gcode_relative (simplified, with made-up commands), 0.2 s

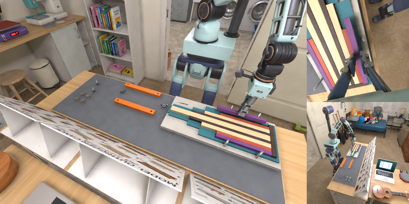R 363 277 94, 0 -1 -100, -100 0 0, 15. Base. Camera 950 106 610, -64 -31 -71, -42 91 -1

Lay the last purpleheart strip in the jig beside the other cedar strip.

G91 G1 X-1.8 Y12.5 Z-9.5 A0.0 B0.0 C0.0 S0.0
